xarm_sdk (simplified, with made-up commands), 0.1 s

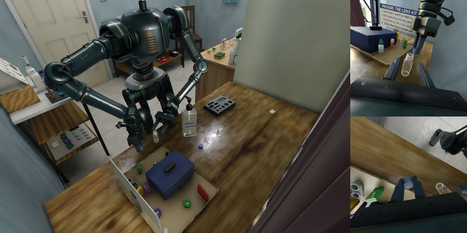R 306 -379 48, 0 -1 -100, -57 82 0, 23. L 296 -240 56, 29 -95 -14, -96 -30 0, 46. Base. Camera 854 -678 744, -53 55 -65, 75 66 -5
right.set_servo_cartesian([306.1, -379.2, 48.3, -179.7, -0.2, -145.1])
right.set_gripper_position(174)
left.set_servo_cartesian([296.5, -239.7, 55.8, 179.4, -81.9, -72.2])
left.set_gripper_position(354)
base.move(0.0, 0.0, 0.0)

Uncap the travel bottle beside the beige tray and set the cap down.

right.set_servo_cartesian([306.7, -400.9, 26.2, -179.7, -0.4, -150.2])
right.set_gripper_position(136)
left.set_servo_cartesian([293.9, -233.5, 101.7, 179.8, -82.1, -72.7])
